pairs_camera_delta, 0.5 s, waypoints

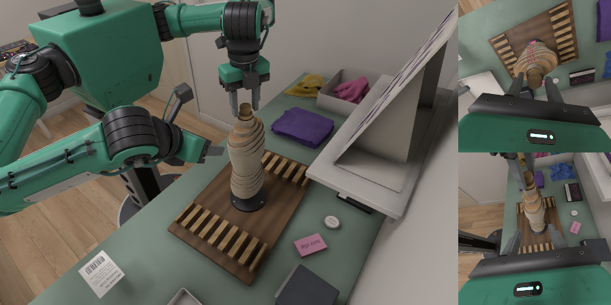R -50 -16 581, 48 5 88, 81 35 -46, 59. L 41 -113 670, 6 73 68, 92 -31 24, 46. Base. Camera 776, -7 -72 -69

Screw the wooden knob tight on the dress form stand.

R: position x=+0 y=+0 z=+0 | L: position x=+0 y=-35 z=-19 rotation rx=+0.1 ry=+0.3 rz=+0.4 grip=+19 | base forward=+0 left=+0 turn_left=+0.0
